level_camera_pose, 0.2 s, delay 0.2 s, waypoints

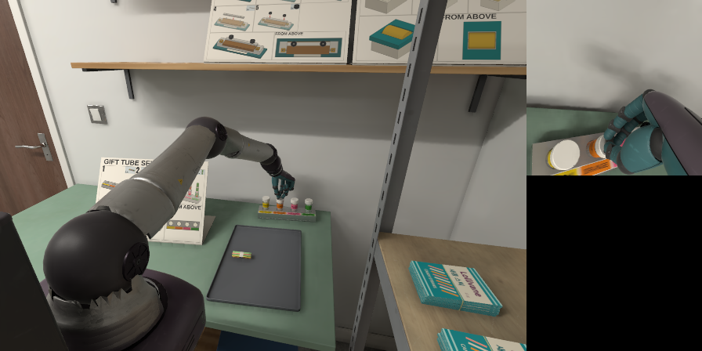R 73 519 987, -3 100 -3, 69 4 73, 1, tips 13 37 123, 20 53 124, 3 53 124, -10 40 66, -21 39 59. Base. Camera 612, 0 40 92, 100 -1 0
R518630497497600497569504573001t500500500i500500500m500500500r500500500l500500500 B500500500

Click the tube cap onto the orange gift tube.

R511625497496600497569505572001t500501501i501503502m501502501 B500499500
